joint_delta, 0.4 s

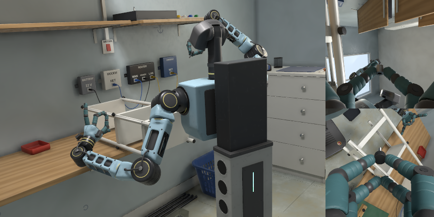R joints 122 44 -67 92 -35 94 -168, 335 -70 1251, -12 66 -74, 49 69 54, 12, tips 19 -13 131, 19 15 131, -19 7 128, -19 -4 128. L joints -26 27 48 101 -20 79 -74, 347 428 1012, 55 -63 56, -21 54 81, 112, tips 19 90 116, 19 -92 115, -19 -12 131, -19 13 130. Torso joints 592. Base. Camera -996 767 1346, 88 -42 -23, -45 -89 -8

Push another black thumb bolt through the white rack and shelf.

R500499500499500500500488t500511496i500480491m500492496r500508496 L437384487410441642336500t500502498i500500500m500510496r500492497 B500500500
